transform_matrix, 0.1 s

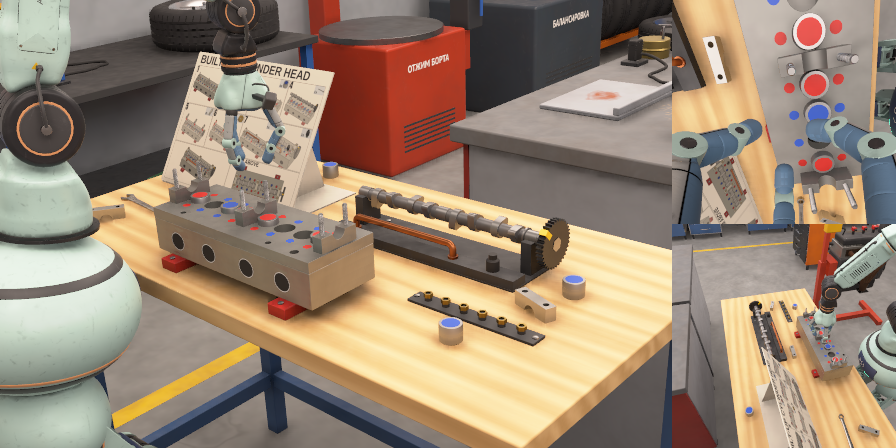R 285 -101 186, 0 0 -100, -76 65 0, 44, tips 0 -30 147, 26 15 146, -26 15 146. Base. Camera -647 -1248 655, 65 66 -38, 69 -72 -6
matrix: -0.655 -0.756 0.003 0.285 -0.756 0.655 0.001 -0.101 -0.003 -0.002 -1.000 0.186; gripper: 0.044; thumb: 0.000 -0.030 0.147; index: 0.026 0.015 0.146; middle: -0.026 0.015 0.146
base: 0.000 0.000 0.000

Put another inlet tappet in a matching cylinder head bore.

matrix: -0.668 -0.744 0.003 0.342 -0.744 0.668 0.001 -0.115 -0.002 -0.002 -1.000 0.180; thumb: 0.000 -0.030 0.146
